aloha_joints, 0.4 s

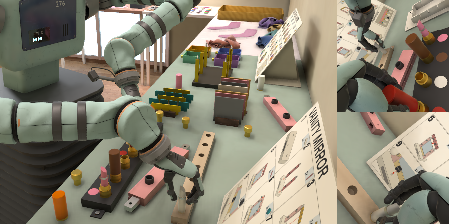R joints 63 43 -57 80 68 -61 45, 622 -136 57, 0 0 -100, 91 41 0, 19, tips 13 24 105, 20 56 105, 5 55 105. L joints 99 35 -102 121 59 -75 124, 406 -26 98, -1 -3 -100, -90 43 0, 19, tips 13 -23 105, 20 -55 106, 5 -55 105. Torso joints 221. Base. Camera 889 -613 513, -48 76 -43, 84 54 1
[1.734, 0.607, -1.775, 2.119, 1.022, -1.308, 2.156, 0.24, 0.013, -0.023, 0.105, 0.020, -0.055, 0.106, 0.005, -0.055, 0.105, 1.101, 0.744, -0.998, 1.402, 1.182, -1.066, 0.777, 0.24, 0.013, 0.024, 0.105, 0.020, 0.056, 0.105, 0.005, 0.055, 0.105, 0.221, 0.000, 0.000, 0.000]

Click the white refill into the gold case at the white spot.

[1.700, 0.593, -1.785, 2.098, 0.984, -1.306, 2.159, 0.05, 0.015, -0.036, 0.102, 0.019, -0.049, 0.104, 0.005, -0.050, 0.103, 1.101, 0.744, -0.998, 1.402, 1.181, -1.066, 0.778, 0.07, 0.013, 0.030, 0.105, 0.020, 0.049, 0.105, 0.005, 0.047, 0.105, 0.221, 0.000, 0.000, 0.000]
